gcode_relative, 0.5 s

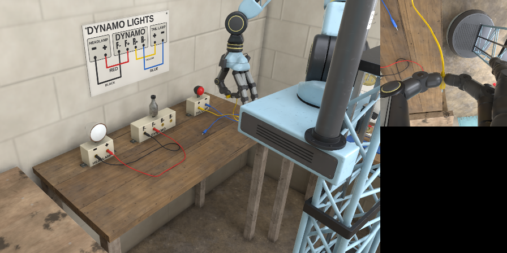R 464 -52 1128, -11 10 -99, -99 -8 10, 2, tips 0 -15 157, 30 95 176, 0 11 160, -30 96 176. Base. Camera -368 865 1692, 66 -56 -50, -64 -77 3

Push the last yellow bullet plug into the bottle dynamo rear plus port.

G91 G1 X8.5 Y52.0 Z-94.2 A0.9 B10.8 C-30.0 S0.0
